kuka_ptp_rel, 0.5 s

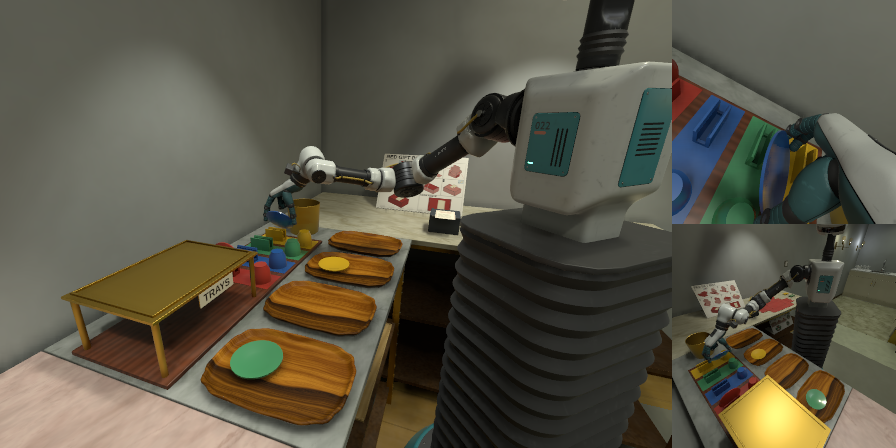R joints 12 54 91 31 -71 49, 484 -586 123, 7 10 -99, 71 -70 -2, 87, tips 15 -5 125, 24 100 125, 6 94 126, -10 42 56, -22 42 51. Torso joints 378. Base. Camera 656 398 445, -33 -89 -32, -94 34 2

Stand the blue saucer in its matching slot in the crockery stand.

PTP_REL {A1 10.25, A2 -6.17, A3 -15.30, A4 20.44, A5 22.17, A6 -9.08}
GRIP(72.1)
SET_index({index_x -1.1, index_y -1.2, index_z -0.2})
SET_ring({ring_x 0.4, ring_y 1.1, ring_z -1.2})
